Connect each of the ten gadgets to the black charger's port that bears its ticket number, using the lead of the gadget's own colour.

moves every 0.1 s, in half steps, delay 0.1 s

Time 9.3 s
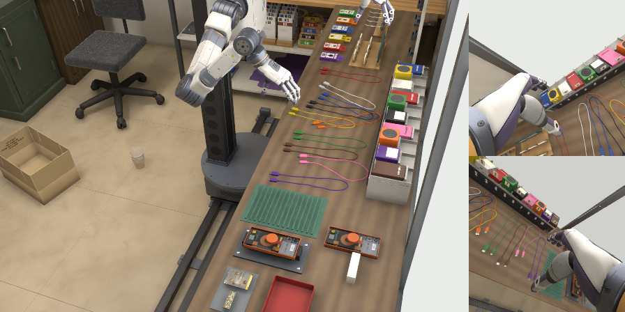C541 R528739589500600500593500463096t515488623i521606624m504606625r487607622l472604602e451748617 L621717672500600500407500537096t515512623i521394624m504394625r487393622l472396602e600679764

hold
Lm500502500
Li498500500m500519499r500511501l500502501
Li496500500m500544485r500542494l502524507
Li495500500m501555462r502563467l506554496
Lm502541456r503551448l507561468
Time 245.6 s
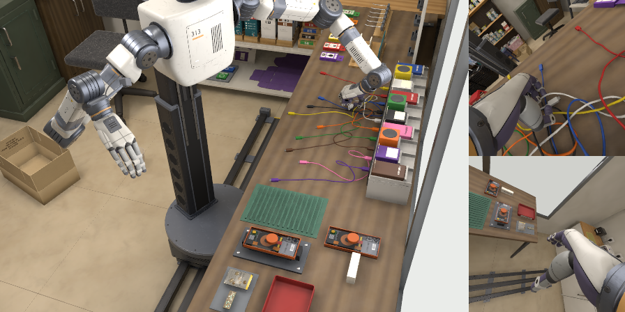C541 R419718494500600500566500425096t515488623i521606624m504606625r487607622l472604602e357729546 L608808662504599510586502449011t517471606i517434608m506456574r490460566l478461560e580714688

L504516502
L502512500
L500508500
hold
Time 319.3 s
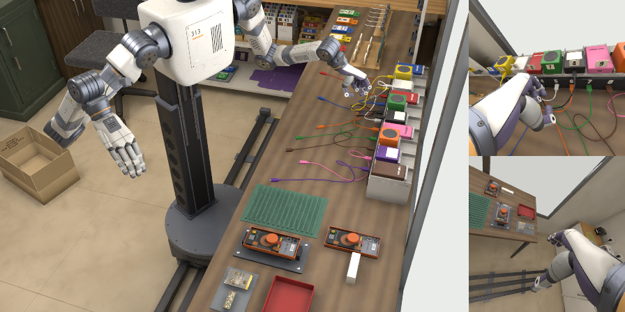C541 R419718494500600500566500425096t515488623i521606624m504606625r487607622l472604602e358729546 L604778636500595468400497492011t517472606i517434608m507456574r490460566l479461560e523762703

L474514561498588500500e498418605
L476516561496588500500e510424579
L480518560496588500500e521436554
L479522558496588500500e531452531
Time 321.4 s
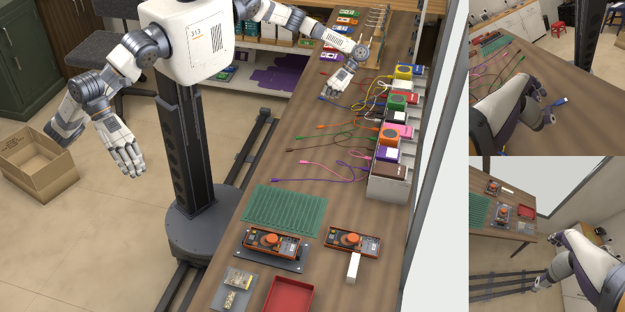C541 R419718494500600500566500425096t515488623i521606624m504606625r487607622l472604602e358729546 L585803677474594523566500575011t517472606i517434608m507456574r490460566l479461560e550733719

L479528516
L478532518
L485526513
L491524509
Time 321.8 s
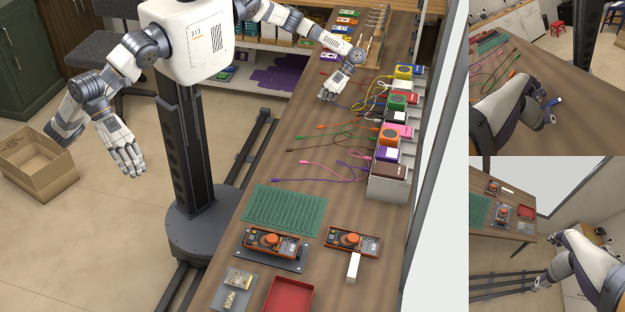C541 R419718494500600500566500425096t515488623i521606624m504606625r487607622l472604602e358729546 L582808680474594523566500575011t517472606i517434608m507456574r490460566l479461560e548735721

L494520505
L500514500
L500510500
L500510500
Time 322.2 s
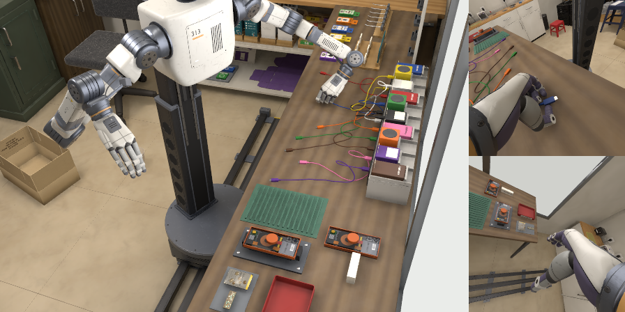C541 R419718494500600500566500425096t515488623i521606624m504606625r487607622l472604602e358729546 L581811681474594523566500575011t517472606i517434608m507456574r490460566l479461560e547736720

L500508500
L500506500
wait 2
Lt499495500i500505500
L500504500
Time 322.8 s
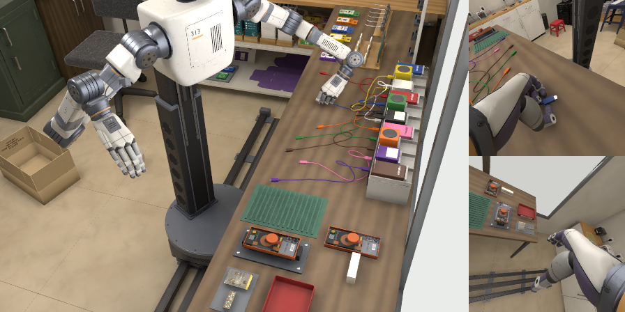C541 R418718494500600500566500425096t515488623i521606624m504606625r487607622l472604602e358729546 L581812681475594523566500575011t518472606i518434607m507456574r490460566l479461560e547737720

hold
Li501504501
Li501504501
Lt500502501i501505501
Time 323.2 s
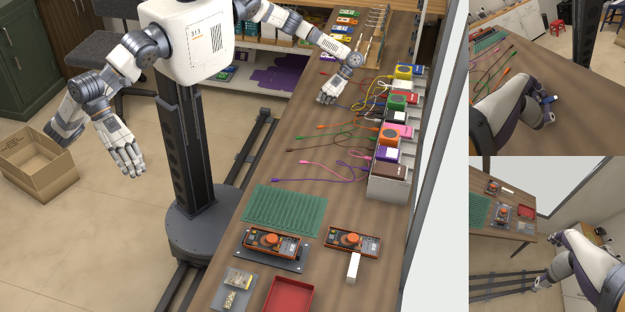C541 R419718494500600500566500425096t515488623i521606624m504606625r487607622l472604602e358729546 L581812681474594523566500575004t518467606i518439607m507456574r490460566l479461560e547737720

Li499500500
Lt500498499i500502498m500500499l500500499
Lt500494497i500504497m500500497r500500497l500500497
Lt501493497i501506497l501500497
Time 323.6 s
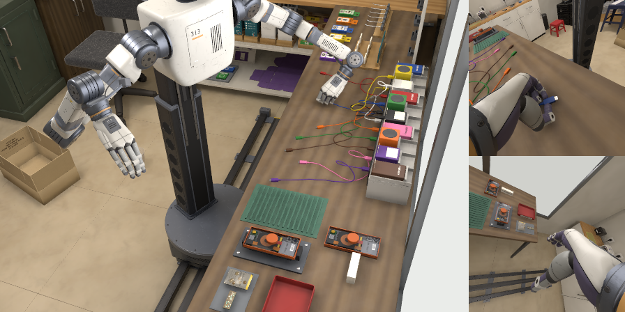C541 R418718494500600500566500425096t515488623i521606624m504606625r487607622l472604602e358729546 L581812681474594523566500575004t518468606i518442607m507456574r490460566l479461559e547737720

Lm500500497r500500497
Lt500494498i501507497m500500497r500500497l501499498
Lm500500497l501500498
L500504500m500500497r500500497l500500498
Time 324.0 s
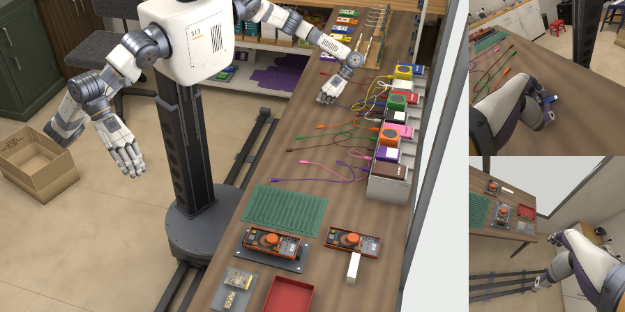C541 R419718494500600500566500425096t515488623i521606624m504606625r487607622l472604602e358729546 L581812681474594523566500575002t518466605i518442607m507456570r490460562l479460556e547737720

Lt500493497m500500497r500500497l500500498
hold
Lm500500497r500499497l500499498
hold
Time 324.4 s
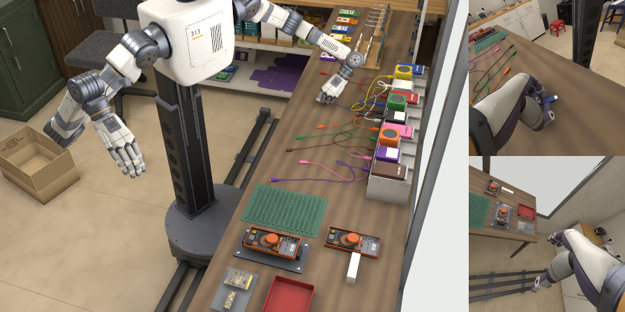C541 R418718494500600500566500425096t515488623i521606624m504606625r487607622l472604602e358729546 L581812681474594523566500575002t518466606i518442607m507456566r490460558l479460553e547737720

hold
L500498500m500499498r500499499l500499499
L500494500
L500486500t500495497i501506497r499499499l500499499
L500476500t500497499i501504499r499499499
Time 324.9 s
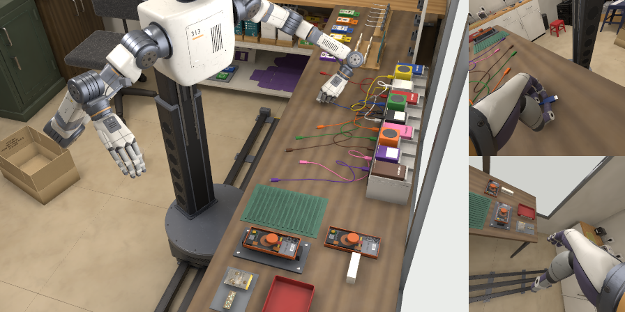C541 R419718494500600500566500425096t515488623i521606624m504606625r487607622l472604602e358729546 L581812681474594523566500575002t518466606i518442608m507455563r490458557l478459552e547736720

L500466502500494500500t500498499r500499500
L502460504500486500500m500500501l501501501
L509448505500472500500m500500502r500500501
L515440509500458500500r500500501
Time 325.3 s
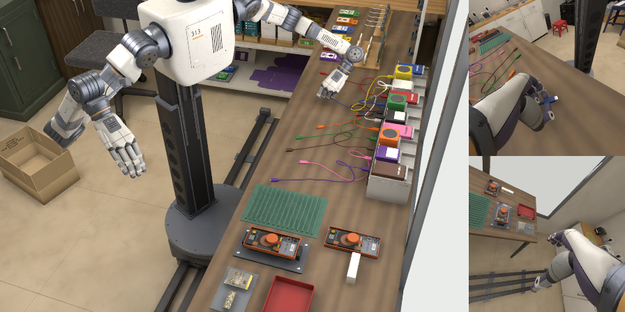C541 R419718494500600500566500425096t515488623i521606624m504606625r487607622l472604602e358729546 L581805681474594521563500578002t518466606i519442608m507455563r490457556l478458551e546733723

L526434516500440502500
L534436521498428502500
L540446524498420500500i500504498
L545456526500416500500t500497498i501505497m500500499
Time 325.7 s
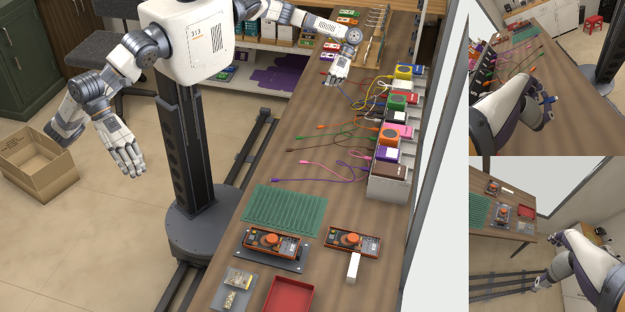C541 R419718494500600500566500425096t515488623i521606624m504606625r487607622l472604602e358729546 L586792684467594509528501596002t518466606i519442608m507455565r490458557l479459552e539730730

L547466526500416500500t500496498i501506497r499500499l500499499
L546472524500416500500t500495497i501507496m500500498
L549478525500414500500t500494497r500499499e445512513
L549482525500414500500i501508496e447510511
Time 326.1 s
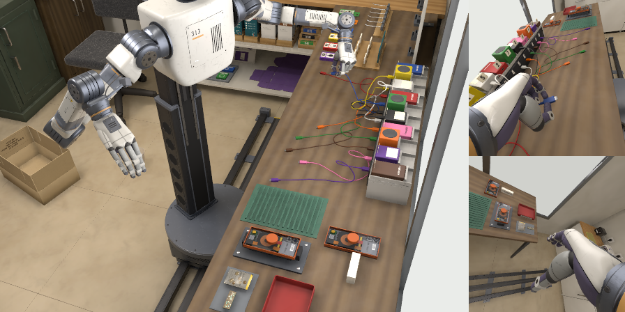C541 R419718494500600500566500425096t515488623i521606624m504606625r487607622l472604602e358729546 L595784688468594488468501595002t517466606i518442608m507455564r490458557l478458551e527733734

L551488525500414500500e450512507
L550492523500414500500t501494497
L550494521500416500500
L550496521500414498500
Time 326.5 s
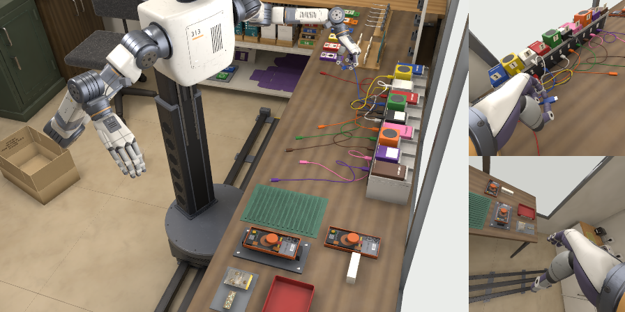C541 R419718494500600500566500425096t515488623i521606624m504606625r487607622l472604602e358729546 L606781693480594471419501558002t517466606i518442608m507455563r490457556l478458551e517735735

L552500519502414498500
L554502517502414500500
L557504513500416500500e508548461
L557508513502416498500e520566440
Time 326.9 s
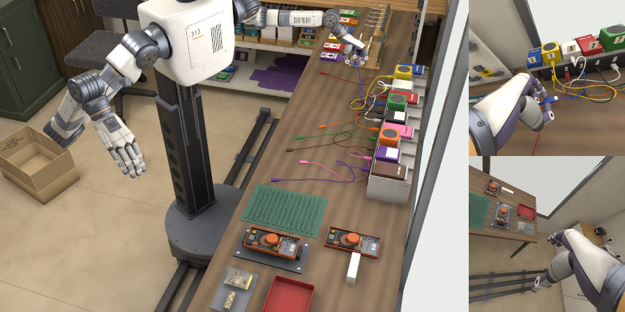C541 R419718494500600500566500425096t515488623i521606624m504606625r487607622l472604602e358729546 L618781697501594465400501501002t517466606i518442608m507455563r490457556l478458551e513738734

L559512510502416500500
L561514508502416500500
L565516504502416500500
L564520500504422500500
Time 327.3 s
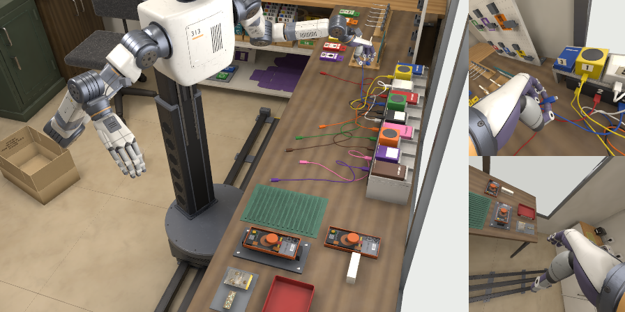C541 R419718494500600500566500425096t515488623i521606624m504606625r487607622l472604602e358729546 L631783700521594471417501444002t517466606i518442608m507455563r490457556l478458551e520752720

L560520496504432502500e583522420
L552518493502446502500
L539514492502462500500
L527512491502476500500t500495498i501507496
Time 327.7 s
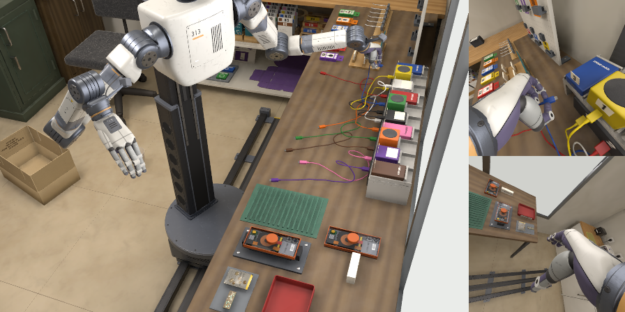C541 R419718494500600500566500425096t515488623i521606624m504606625r487607622l472604602e358729546 L643786701531594485453502412002t517466606i518442608m507455563r490457556l478458551e536757704

L514506495t500498499i501504497
Lm500500501
Lr500501501l500501501
L500500500500500500500i501504498m500500502
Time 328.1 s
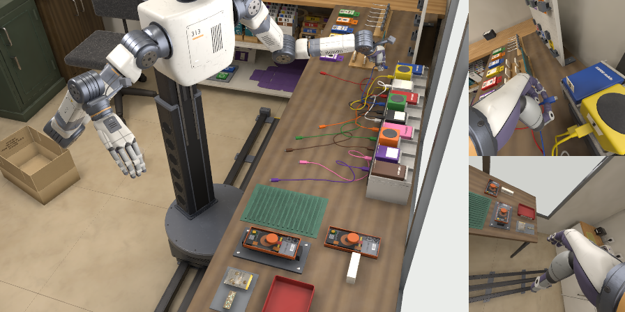C541 R419718494500600500566500425096t515488623i521606624m504606625r487607622l472604602e358729546 L647788700533594489463502407002t517466606i518442608m507455563r490457556l478458551e541757699

hold
hold
L510498495502496500500t500497499
L519498492502490500500i501505497m500500499
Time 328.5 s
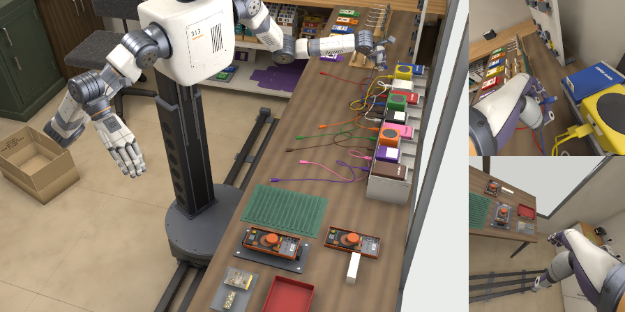C541 R419718494500600500566500425096t515488623i521606624m504606625r487607622l472604602e358729546 L647788700533594489463502407002t517466606i519442608m507455565r490458557l478459552e541757699

L525496490502488500500t500496498i501506497r499499499l501499499
L525496490504490500500m500500498
L519498492502494500500l500499499
L512500495
